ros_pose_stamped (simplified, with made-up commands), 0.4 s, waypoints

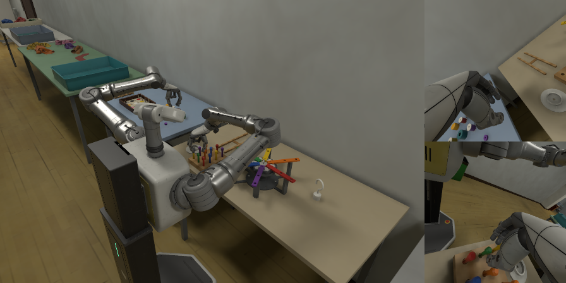R 403 201 111, 0 0 -100, -71 71 0, 32, tips 15 26 134, 26 76 135, 7 74 136, -11 43 71. L 473 522 247, 0 0 -100, -100 4 0, 28, tips 15 -28 134, 26 -73 136, 7 -73 135, -11 -43 71. Base. Camera -362 -841 952, 54 66 -52, 77 -64 -1
right_pose: {position: {x: 0.4027, y: 0.2015, z: 0.1113}, orientation: {x: -0.382, y: 0.924, z: -0.001, w: 0.002}}
right_gripper: {position: 0.0324}
right_thumb: {thumb_x: 0.0146, thumb_y: 0.0263, thumb_z: 0.1340}
right_index: {index_x: 0.0257, index_y: 0.0756, index_z: 0.1354}
right_middle: {middle_x: 0.0071, middle_y: 0.0743, middle_z: 0.1356}
right_ring: {ring_x: -0.0107, ring_y: 0.0433, ring_z: 0.0715}
left_pose: {position: {x: 0.4727, y: 0.5222, z: 0.2472}, orientation: {x: 0.691, y: -0.723, z: 0.001, w: 0.002}}
left_gripper: {position: 0.0282}
left_thumb: {thumb_x: 0.0149, thumb_y: -0.0284, thumb_z: 0.1341}
left_index: {index_x: 0.0259, index_y: -0.0728, index_z: 0.1356}
left_middle: {middle_x: 0.0070, middle_y: -0.0728, middle_z: 0.1352}
left_ring: {ring_x: -0.0106, ring_y: -0.0434, ring_z: 0.0710}
base: {forward: 0.0000, left: 0.0000, turn_left: 0.000}

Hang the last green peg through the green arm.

right_pose: {position: {x: 0.4026, y: 0.2012, z: 0.0889}, orientation: {x: -0.382, y: 0.924, z: -0.001, w: 0.001}}
right_gripper: {position: 0.0109}
right_thumb: {thumb_x: 0.0165, thumb_y: 0.0377, thumb_z: 0.1340}
right_index: {index_x: 0.0258, index_y: 0.0649, index_z: 0.1355}
right_middle: {middle_x: 0.0072, middle_y: 0.0631, middle_z: 0.1351}
right_ring: {ring_x: -0.0106, ring_y: 0.0433, ring_z: 0.0715}
left_pose: {position: {x: 0.4728, y: 0.5220, z: 0.2472}, orientation: {x: 0.691, y: -0.723, z: 0.000, w: 0.001}}
left_gripper: {position: 0.0286}
left_thumb: {thumb_x: 0.0151, thumb_y: -0.0287, thumb_z: 0.1341}
left_index: {index_x: 0.0259, index_y: -0.0729, index_z: 0.1356}
left_middle: {middle_x: 0.0069, middle_y: -0.0720, middle_z: 0.1351}
left_ring: {ring_x: -0.0106, ring_y: -0.0432, ring_z: 0.0711}
base: {forward: 0.0000, left: 0.0000, turn_left: -0.001}
